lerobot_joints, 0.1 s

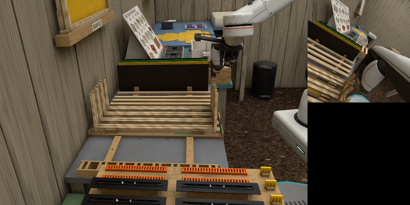R joints -4 -13 132 -79 93 99, 405 -170 165, 6 -24 -97, -21 -95 22, 0, tips 30 62 114, 25 65 176, 8 62 105, -14 57 94, -31 55 84. Torso joints 402. Base. Camera 703 847 537, -5 -91 -42, -100 8 -5
{"j1.pos": -3.7, "j2.pos": -12.5, "j3.pos": 132.1, "j4.pos": -78.7, "j5.pos": 93.4, "j6.pos": 99.0, "grip.pos": 0, "thumb_x.pos": 30.2, "thumb_y.pos": 61.5, "thumb_z.pos": 114.3, "index_x.pos": 25.1, "index_y.pos": 64.7, "index_z.pos": 175.6, "middle_x.pos": 8.4, "middle_y.pos": 62.1, "middle_z.pos": 105.5, "ring_x.pos": -14.4, "ring_y.pos": 56.8, "ring_z.pos": 94.2, "little_x.pos": -31.3, "little_y.pos": 55.3, "little_z.pos": 84.4, "t1.pos": 402.3, "forward.pos": 0.0, "left.pos": 0.0, "turn_left.pos": 0.0}

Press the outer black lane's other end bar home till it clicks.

{"j1.pos": -1.0, "j2.pos": -13.0, "j3.pos": 128.2, "j4.pos": -77.4, "j5.pos": 94.7, "j6.pos": 92.0, "grip.pos": 0, "thumb_x.pos": 31.0, "thumb_y.pos": 62.2, "thumb_z.pos": 114.2, "index_x.pos": 24.6, "index_y.pos": 68.5, "index_z.pos": 176.6, "middle_x.pos": 8.4, "middle_y.pos": 62.5, "middle_z.pos": 106.2, "ring_x.pos": -14.4, "ring_y.pos": 56.9, "ring_z.pos": 94.4, "little_x.pos": -31.3, "little_y.pos": 55.3, "little_z.pos": 84.4, "t1.pos": 402.0, "forward.pos": 0.2, "left.pos": 0.1, "turn_left.pos": 0.0}
